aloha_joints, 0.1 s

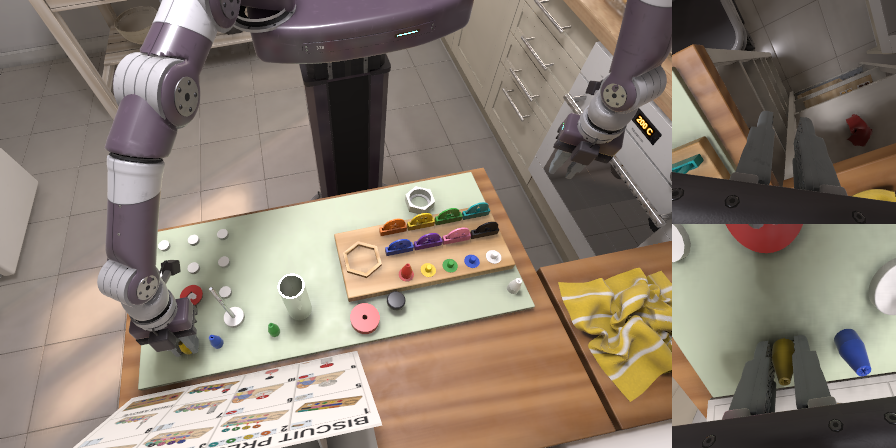R joints 30 86 9 40 7 37 -34, 559 -451 30, 16 -1 -99, 1 100 -1, 20. L joints 23 42 30 90 -7 24 -52, 388 343 117, -12 0 -99, 57 82 -6, 22. Torso joints 893. Base. Camera 824 -169 776, -53 5 -85, 19 98 -6
[0.409, 0.741, 0.530, 1.562, -0.124, 0.416, -0.901, 0.23, 0.515, 1.508, 0.152, 0.692, 0.122, 0.649, -0.602, 0.22, 0.893, 0.000, 0.000, 0.000]

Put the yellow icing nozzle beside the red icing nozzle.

[0.410, 0.741, 0.530, 1.562, -0.124, 0.416, -0.902, 0.23, 0.513, 1.439, 0.176, 0.744, 0.123, 0.642, -0.601, 0.16, 0.893, 0.000, 0.000, 0.000]
